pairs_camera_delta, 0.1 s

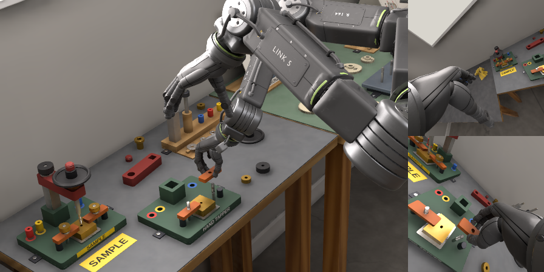R 15 87 1671, 6 86 50, -79 -27 55, 17, tips 13 24 104, 20 54 105, 5 53 105, -8 34 48, -18 34 43. L -5 -44 1155, 7 86 50, 96 7 -26, 81, tips 13 10 103, 18 -89 104, 3 -90 105, -11 -90 102, -24 -88 86. Base. Camera 1010, -7 -86 -50

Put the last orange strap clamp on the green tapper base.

R: position x=+6 y=+12 z=-8 rotation rx=+0.0 ry=+0.3 rz=-0.2 grip=-15 thumb thumb_x=+2 thumb_y=+15 thumb_z=-5 index index_x=-1 index_y=-7 index_z=-2 middle middle_x=+0 middle_y=-9 middle_z=-3 ring ring_x=-1 ring_y=+1 ring_z=-1 little little_x=+0 little_y=+1 little_z=+0 | L: position x=+0 y=+0 z=+0 | base forward=+0 left=+0 turn_left=+0.0
